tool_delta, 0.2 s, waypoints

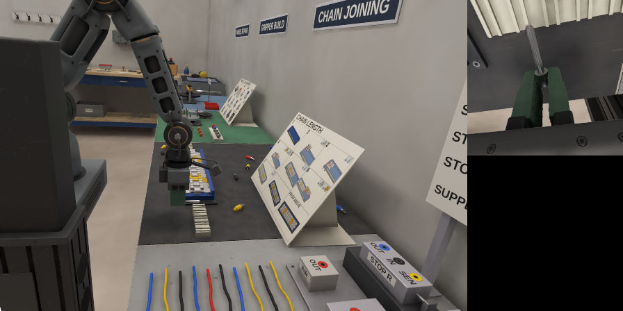R -119 392 723, 0 100 -1, 20 -1 -98, 10. Base. Camera 456, 3 33 94, 100 -8 0

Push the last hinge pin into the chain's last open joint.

R486435500501500500490 B500500500
